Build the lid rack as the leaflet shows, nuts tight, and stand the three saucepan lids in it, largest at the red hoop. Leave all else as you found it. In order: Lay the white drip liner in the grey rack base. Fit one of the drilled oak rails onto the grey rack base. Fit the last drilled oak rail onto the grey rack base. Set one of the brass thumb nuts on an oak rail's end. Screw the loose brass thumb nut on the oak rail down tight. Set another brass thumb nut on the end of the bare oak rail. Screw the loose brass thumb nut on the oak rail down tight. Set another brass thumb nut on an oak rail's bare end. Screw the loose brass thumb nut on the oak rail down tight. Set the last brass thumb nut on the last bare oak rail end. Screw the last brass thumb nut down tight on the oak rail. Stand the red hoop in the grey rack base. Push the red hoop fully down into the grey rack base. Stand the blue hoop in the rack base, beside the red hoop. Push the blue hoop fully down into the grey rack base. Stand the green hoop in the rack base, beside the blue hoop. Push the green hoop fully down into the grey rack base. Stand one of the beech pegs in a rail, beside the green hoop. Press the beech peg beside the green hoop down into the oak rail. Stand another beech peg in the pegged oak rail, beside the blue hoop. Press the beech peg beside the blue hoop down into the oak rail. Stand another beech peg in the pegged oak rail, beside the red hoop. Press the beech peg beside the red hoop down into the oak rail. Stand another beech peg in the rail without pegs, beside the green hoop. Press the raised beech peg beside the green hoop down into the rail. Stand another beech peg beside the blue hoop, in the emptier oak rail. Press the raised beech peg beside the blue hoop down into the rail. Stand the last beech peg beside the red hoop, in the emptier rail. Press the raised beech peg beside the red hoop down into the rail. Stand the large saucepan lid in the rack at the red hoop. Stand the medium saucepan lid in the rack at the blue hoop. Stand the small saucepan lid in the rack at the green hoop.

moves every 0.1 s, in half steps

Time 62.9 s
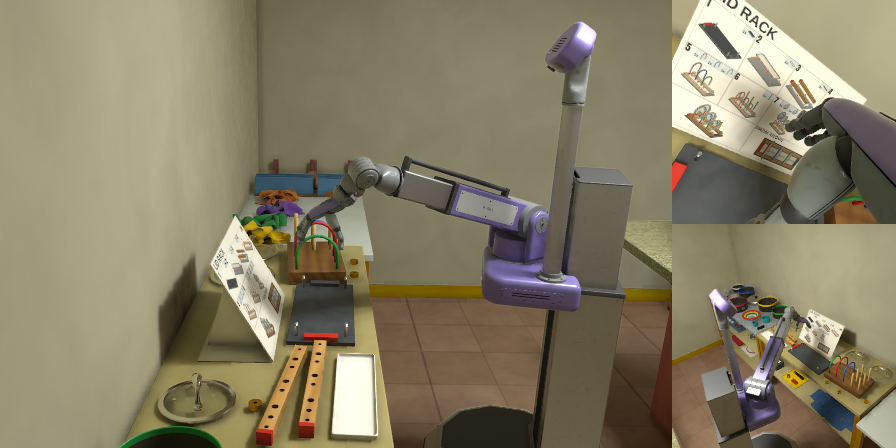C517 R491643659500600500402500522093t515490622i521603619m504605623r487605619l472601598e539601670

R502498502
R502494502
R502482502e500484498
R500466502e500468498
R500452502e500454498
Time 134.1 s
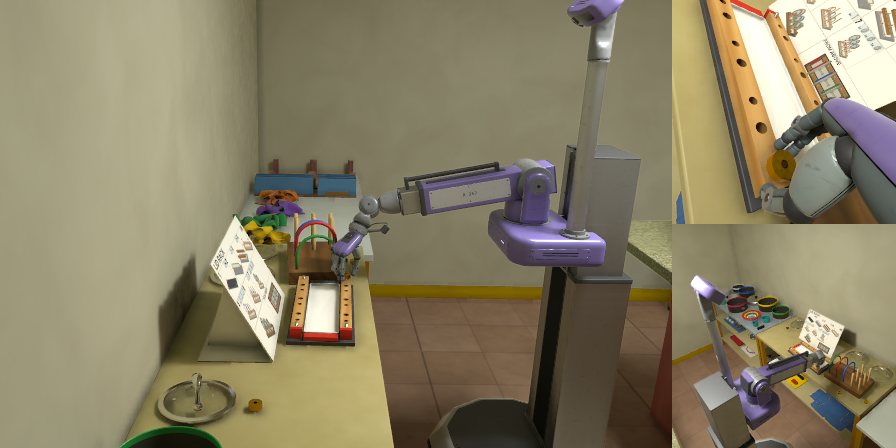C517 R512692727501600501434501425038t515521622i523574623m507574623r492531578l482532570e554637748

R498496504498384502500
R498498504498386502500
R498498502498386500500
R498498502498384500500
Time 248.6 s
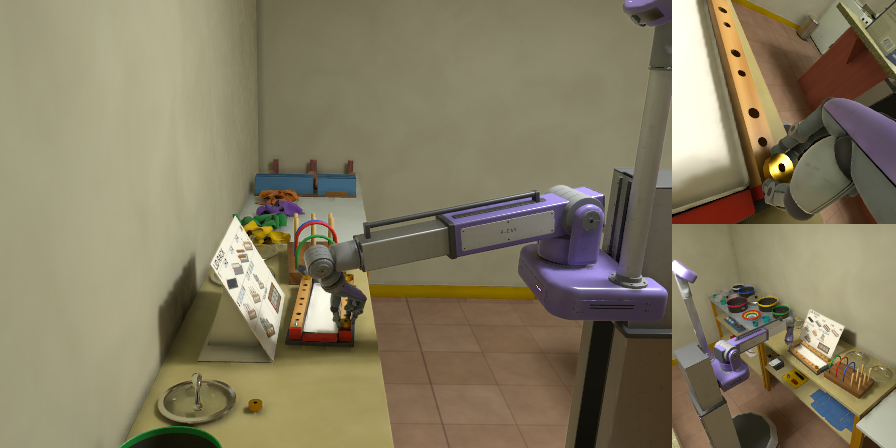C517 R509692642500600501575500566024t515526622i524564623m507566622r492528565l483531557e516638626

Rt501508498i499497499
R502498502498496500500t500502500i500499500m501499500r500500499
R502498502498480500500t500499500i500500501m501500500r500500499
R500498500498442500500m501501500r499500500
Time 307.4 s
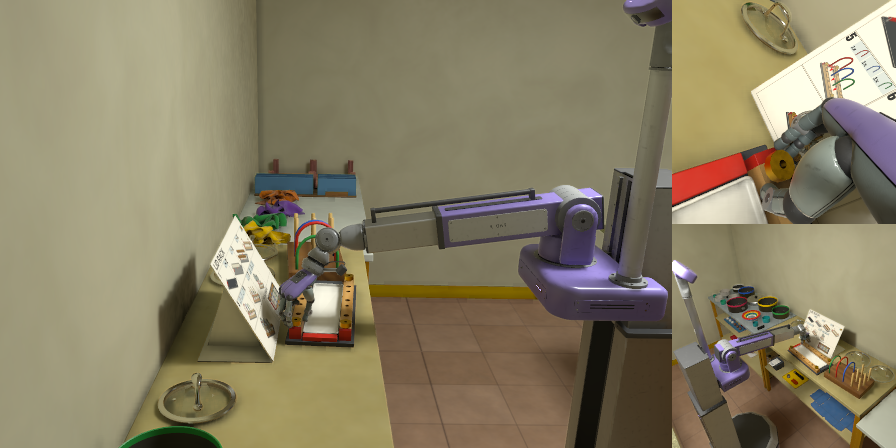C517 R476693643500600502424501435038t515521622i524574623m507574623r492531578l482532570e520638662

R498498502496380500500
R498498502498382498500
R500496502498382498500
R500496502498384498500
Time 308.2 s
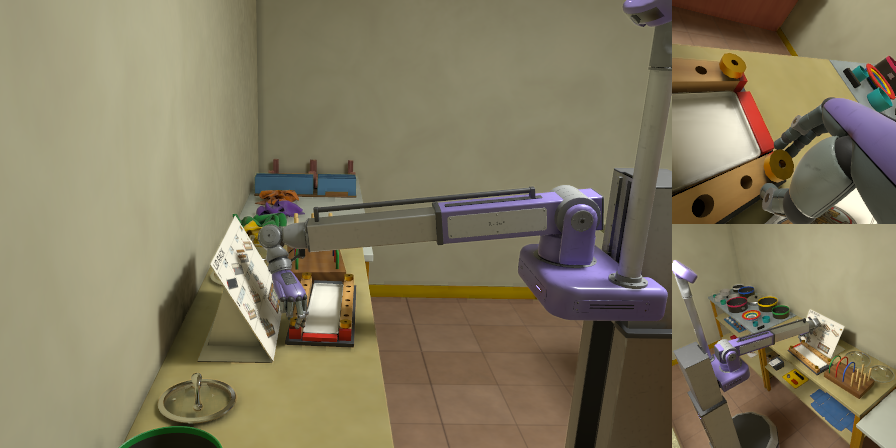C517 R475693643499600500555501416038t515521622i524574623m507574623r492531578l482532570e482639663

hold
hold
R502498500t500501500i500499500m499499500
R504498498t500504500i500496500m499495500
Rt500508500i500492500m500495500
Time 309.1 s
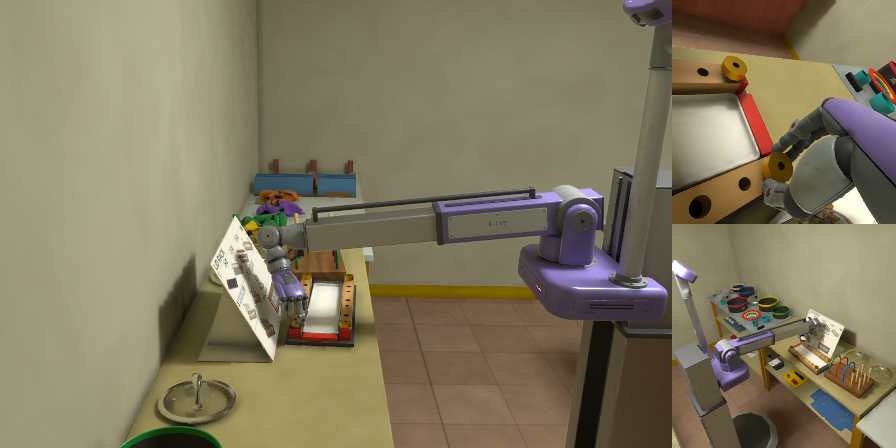C517 R476692643500600500556500417027t515525622i524566623m506567623r492531578l482532570e482639663

R502498502500508500500t501510497i499497499m500497498r500499496l501500497
R500498502500544500500t501514496i499495498m500496497l502499496
R502498500500586502500t501511497m500495498r500499496
R502498500500610502500t501511497i499493499m500493498r500499496l502499496
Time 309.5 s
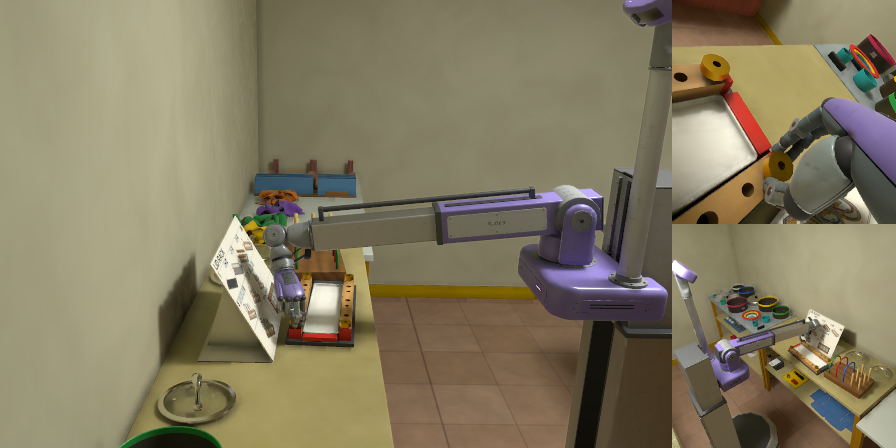C517 R476693643500600501530500405024t515527621i524566622m506567622r492530575l483531567e489639666

R502496500500614502500r500499496l501499496
R502496500498616500500m499494498r500499496l501499496
R502498500500618502500r500499496l501499496
R502498502500618502500t501512497r500499496l501500497
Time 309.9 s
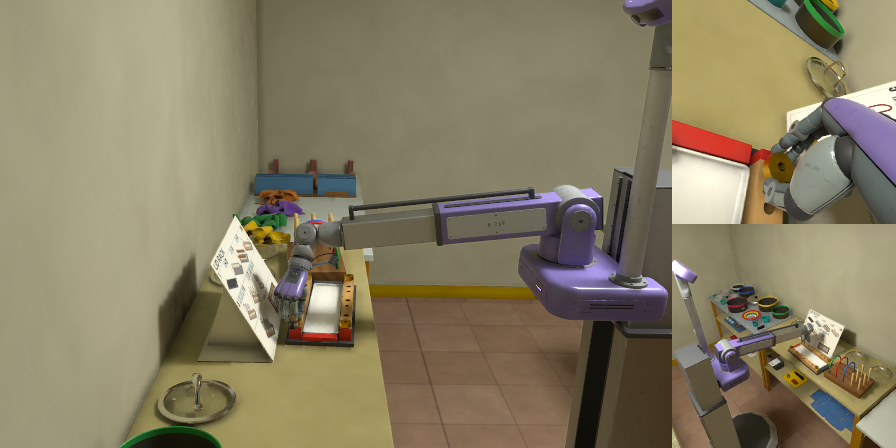C517 R476693642501600500453501412024t515527622i524565623m506566622r492529571l484530562e510638667

R502498502500616502500r500499496
R502498502500616502500t502512497r500499496l500501498
R502498500502616502500
R502498500502614502500t502511497r500500496l500501499
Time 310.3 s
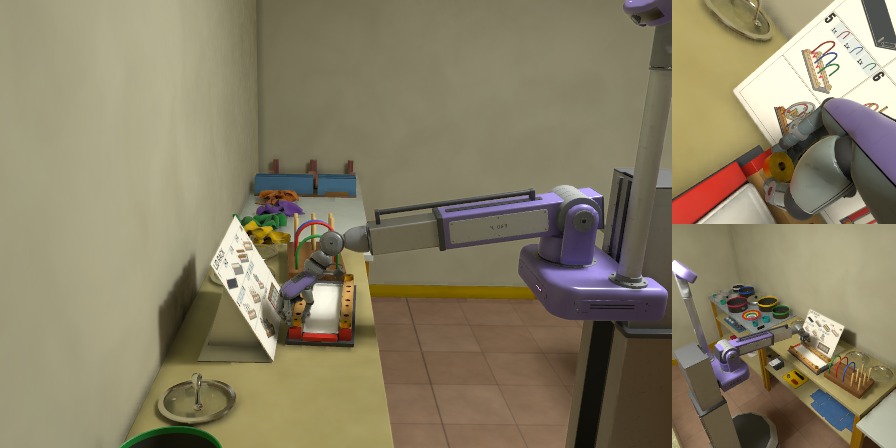C517 R476693643501600499404501472024t515527622i524565623m506567622r492528567l484530559e525638655

R500498500502612502500
R500498502504612502500l500501499
R500498502504614500500
R500498502504618500500r499500497
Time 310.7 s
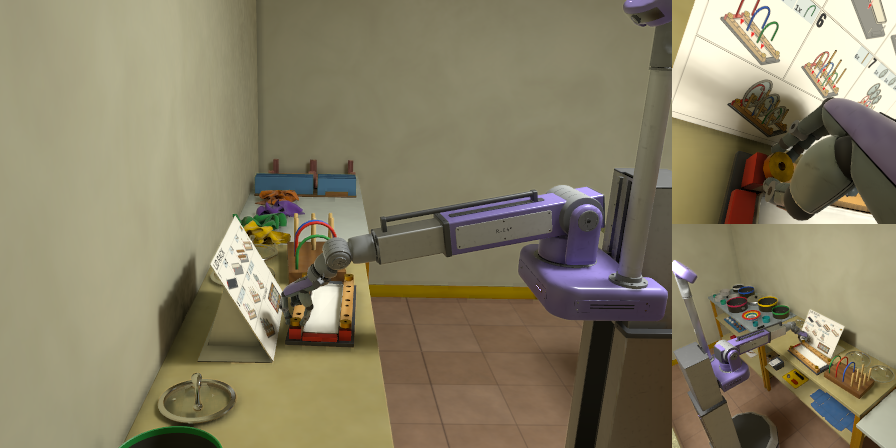C517 R475693643501600499411501546024t515527622i524565623m506566622r492528565l483531557e526638637

R502498502502618500500
R502498502504618500500
R502498502502618498500
R500498502502618498500
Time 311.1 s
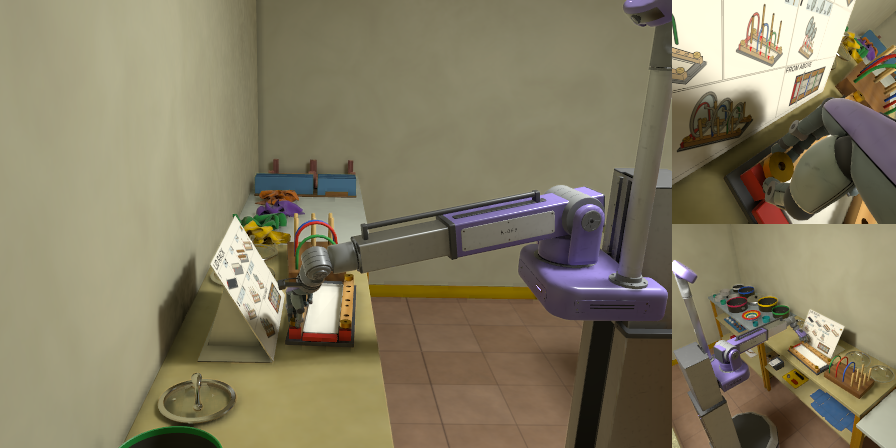C517 R475693643499600499472501596024t515527622i524565623m506566622r492528564l483531556e512638623

R502498502502616498500
R502498502502616496500
R502496502500612496500
R502496502500578496500
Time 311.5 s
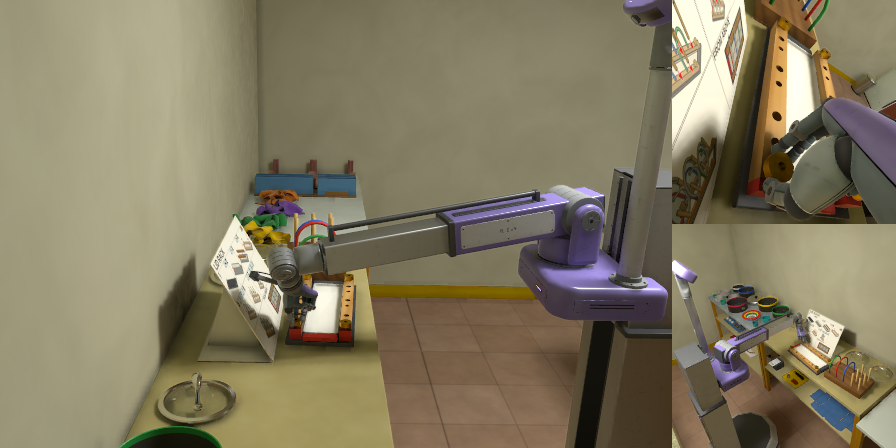C517 R475693643499600500548501588024t515527622i524565623m506566622r492528564l483531556e491639622

hold
R502496500500508498500
hold
hold
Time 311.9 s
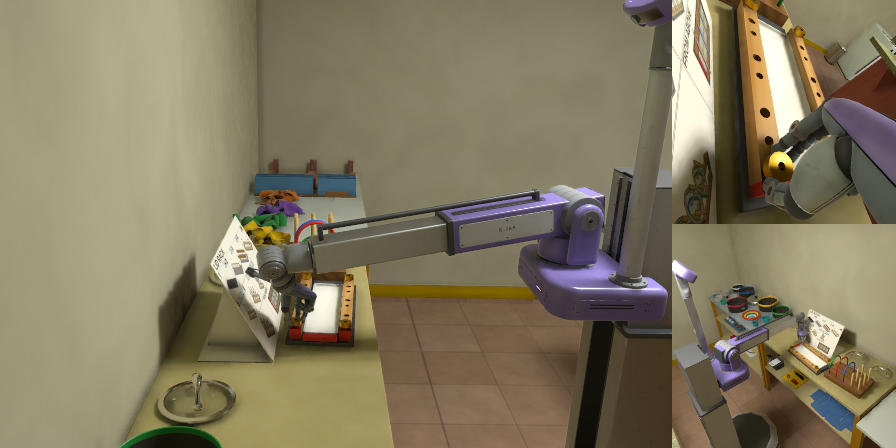C517 R476693643500600500561500579024t515527622i524565623m506566622r492528564l483531556e486639624

R502498502500496500500t501506498i499496499m500497499r500500499
R502500502500486500500t500501500i500499500m500499500r500500499
R502500500500452500500t500499500i500501500m500501500r499500500
R500500498500416500500r499500500
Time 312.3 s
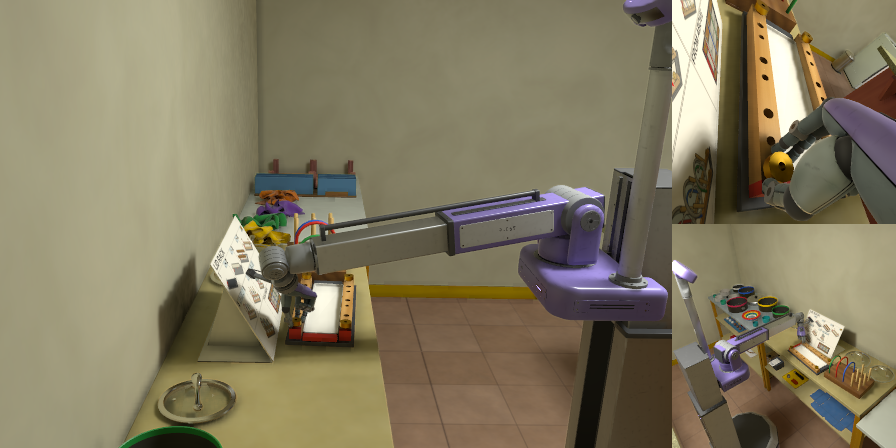C517 R475693643500600500550500586026t516526622i524566623m506567623r492528564l483531556e489639622

R502498498500394500500t499499500i500501500m500501500r500500499
R502498498500388500500t499499500i500501500m500501500r500500499
R502498500500388502500t500496500i500504500m500505500r501500500l500500501
R502496500500386502500t500496500i500507499m500507500r500501505l500500506
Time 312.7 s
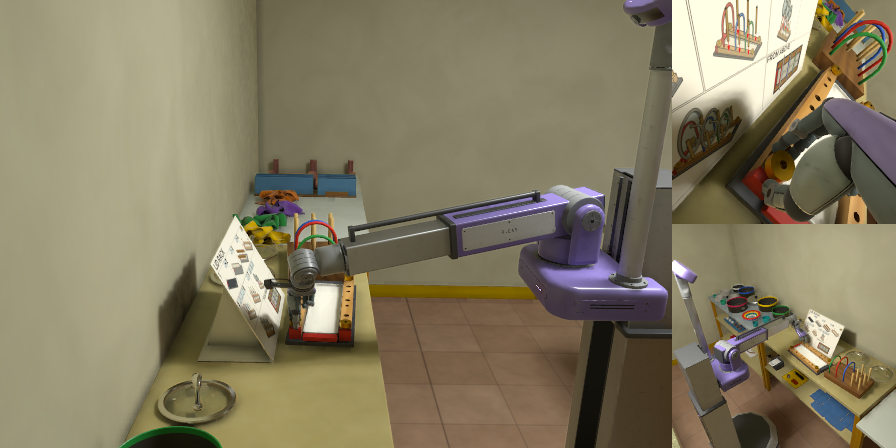C517 R475693642501600500479501598030t515525622i524569623m505569623r492528565l483531557e509639622

R504496502500388502500i500506500m501508500l500500509
R504498504500388502500t500498500i500503500m501504500r499503507l500501510
R504498504498386502500m501500500r499502507l500501505
R504498502498388502500i500499500m500498500r500501506l500501504
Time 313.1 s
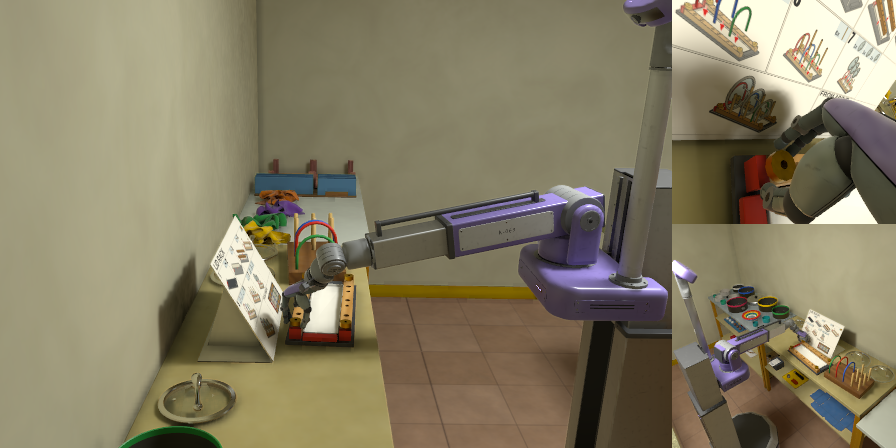C517 R476693642502600500417501556039t515521622i524575623m506576623r491531574l482532566e525638634

R504496504498390502500
R502496506498388502500r500500502l500501502
R500496506498388502500r500501501l500500503
R500496504496388502500l500500503
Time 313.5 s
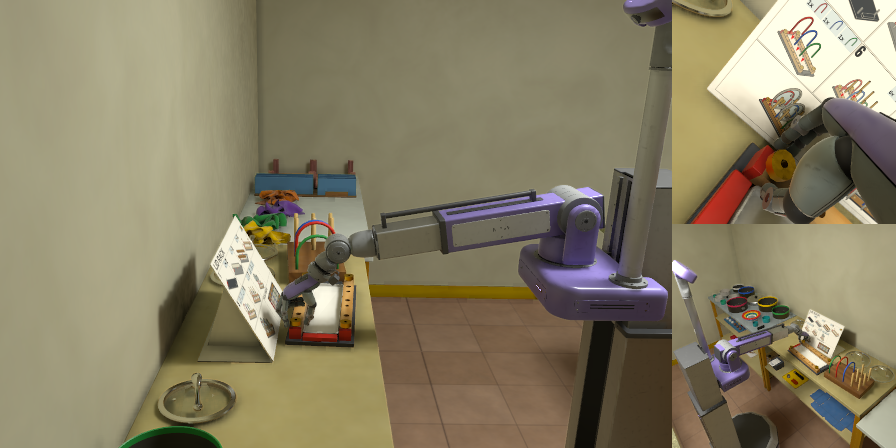C517 R476693643501600502401502484038t515521622i524574623m506574623r491531577l482532568e527638651

R500496504496388502500
R498496504496394502500
R498496502496430502500
R500496502498470500500
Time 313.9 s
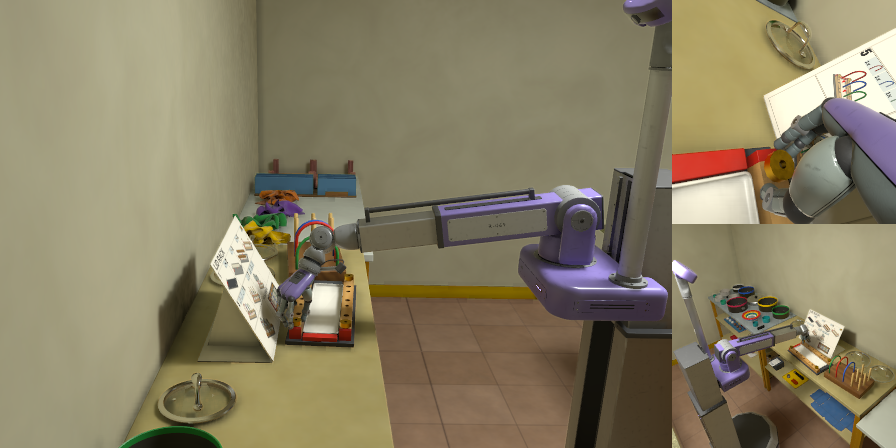C517 R476693643499600501430500429038t515521622i524574623m506574623r492532578l482532570e517639664

hold
hold
hold
R500498500t500503500i500495500m500497500
R500498498t500507500i500494500m500494500
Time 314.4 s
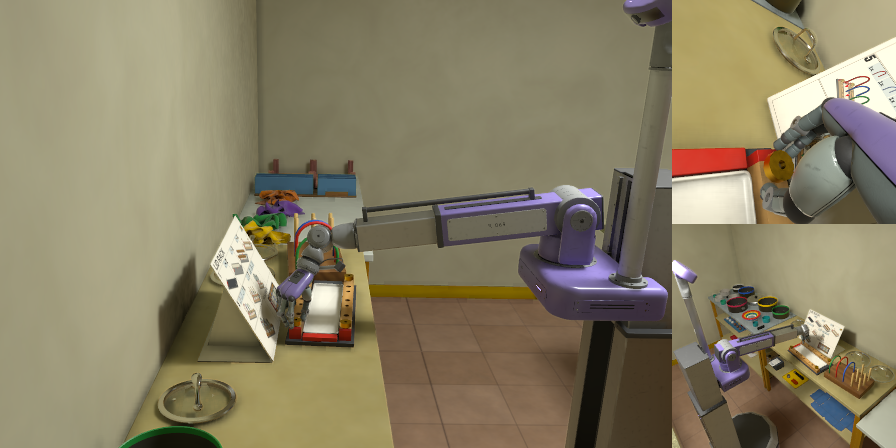C517 R476693643500600500434500425035t515522622i524572623m506573623r492532578l482532570e516639665

R500498498t500510500i500494500m500491500
Rt500504500i500493500m500496500
Rt500499500m500496500
Rt500503499i500498500m500499500
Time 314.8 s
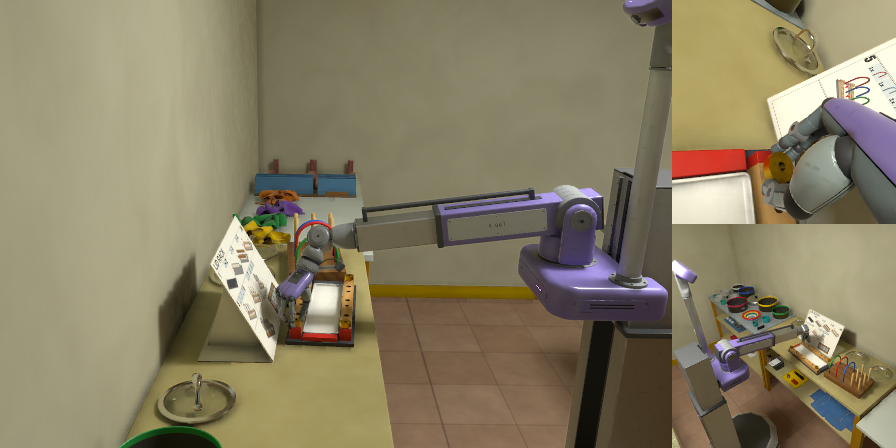C517 R475693643500600500434500425026t515525622i524566623m506567623r492532578l482532570e516639664

Rt501509498i499497499m500497499r500499497l501500498
Rt501511497r500499496l501499496
R502498502500510500500t501511497i499496499m500496498r500499496l502499496
R502498500500520500500i499495499r500499496l502499496
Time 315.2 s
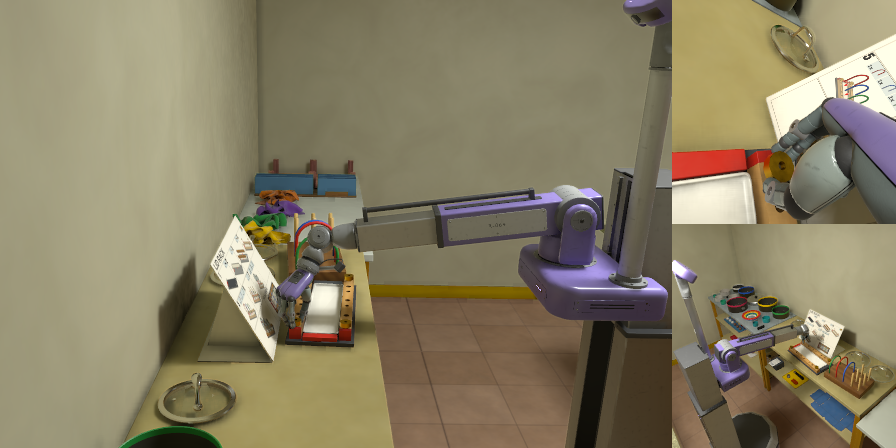C517 R476693643500600501431500427024t515527622i524566623m506567623r492531575l483531566e516639664

R502498500498518500500m500495499r500499496l501500496
Rr500499496l501499496
R500498502500502500500r500499496l501499496
Rr500499496l501500496
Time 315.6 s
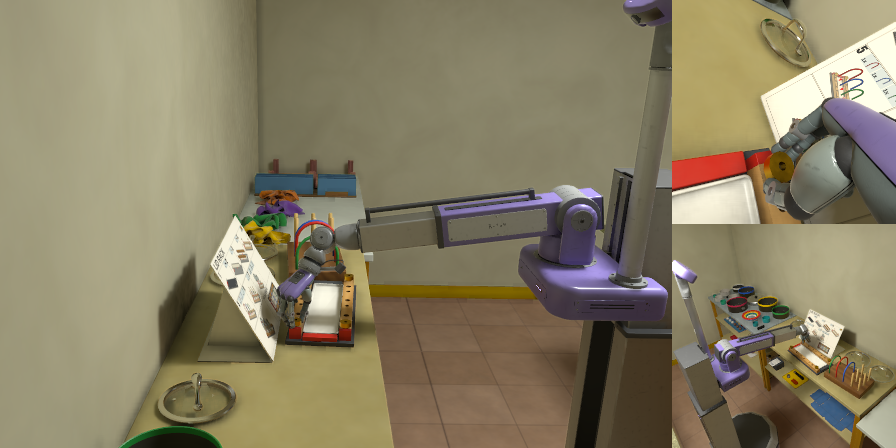C517 R475693643500600500427500432024t515527622i524566623m506567623r492529570l484530561e518639663

hold
R502498500500524500500t502516495i499492498m499492497r500499496l500501499
R502498500500568500500t503525491i498487497m499488495
R502498502500600500500t503527490i498486497m499487495r500500496l500500499
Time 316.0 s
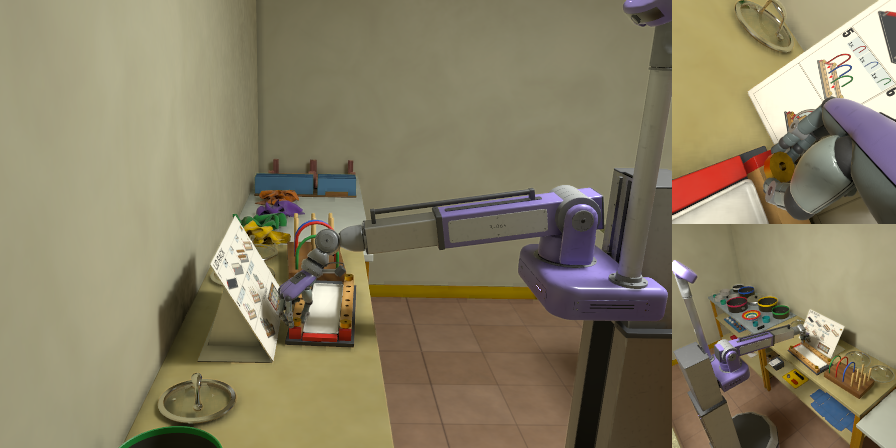C517 R476693643501600500411501455023t514528622i524565623m506566623r492528567l483531559e521638660

R502498502500612502500t504530487i498485496m500485494
R500498502502610502500t505534483i497482494m500482492
R500498500502612502500t506535483i497481494m500481492r500500497
R500498502502602502500m499481491
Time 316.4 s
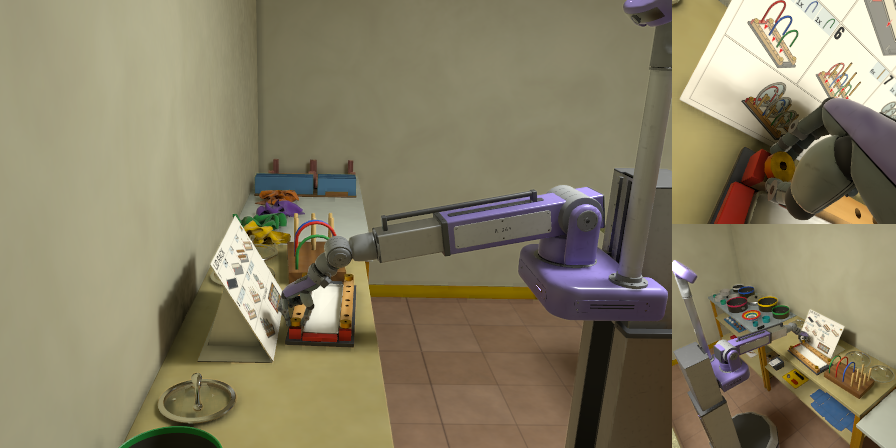C517 R475693642500600500404501528022t512529622i525564623m507567623r492529565l483531557e528638644

R500496504502564502500t508535483
hold
Rt511533484i496484495m499482492
Rt512532485i496485495
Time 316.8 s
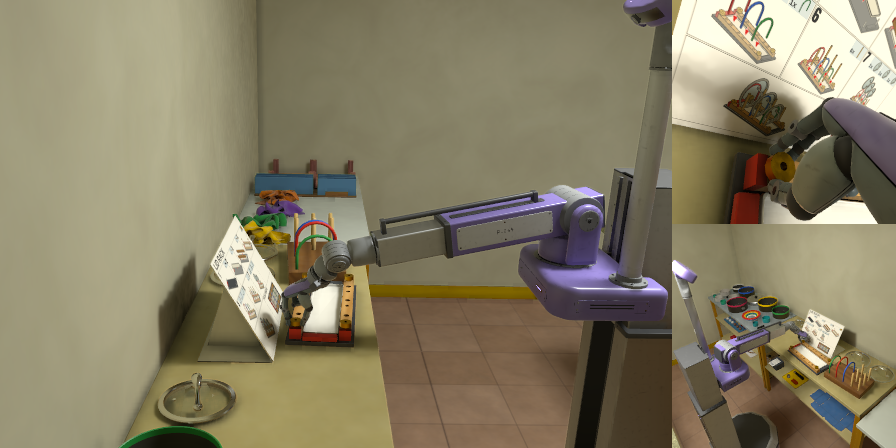C517 R475693642500600500411500545021t510529621i525563623m506566623r492528565l483531557e527639637

R500498504500502500500t512530487i496486496m499484493
R500498504500532500500t512529487
R500498504500572500500t512528488i496486496m500485494
R500498504500572500500t512528488m501486494
